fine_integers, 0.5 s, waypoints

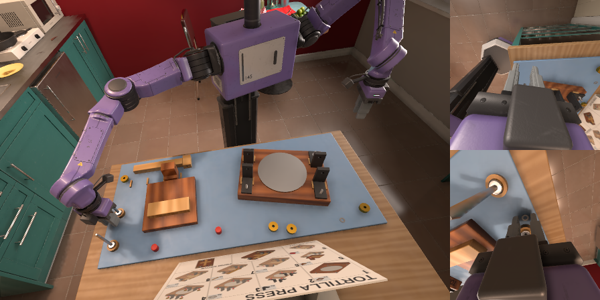R 390 -722 34, 0 0 -100, -53 -85 0, 24. L 458 219 152, 1 0 -100, 85 -52 0, 26. Base. Camera 844 -440 709, -62 21 -76, 41 91 -9
39030,-72157,3444,-30151,8702,-60,2387,45762,21862,15233,27367,15377,70,2584,0,0,0

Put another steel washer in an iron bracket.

38955,-72091,2103,-30212,8733,16,2388,45753,21860,15237,27367,15375,70,2584,0,0,0
